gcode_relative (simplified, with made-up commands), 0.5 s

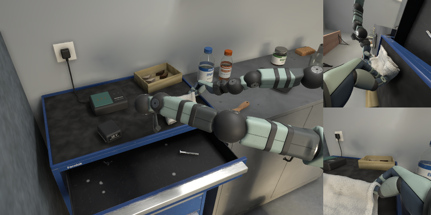R 647 277 158, 25 75 -61, 97 -18 17, 0, tips 12 32 105, 14 43 105, 5 38 53, -8 36 47. L 591 437 168, 50 -20 -84, 4 98 -21, 0, tips 21 -29 104, 14 -42 105, 6 -37 53, -9 -36 47. Camera -87 864 806, 68 -41 -61, -51 -86 0

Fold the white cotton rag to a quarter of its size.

T1 G91 G1 X8.5 Y-3.8 Z-5.5 A-0.8 B0.0 C-0.8 S0.3
T2 G91 G1 X5.4 Y0.0 Z-1.7
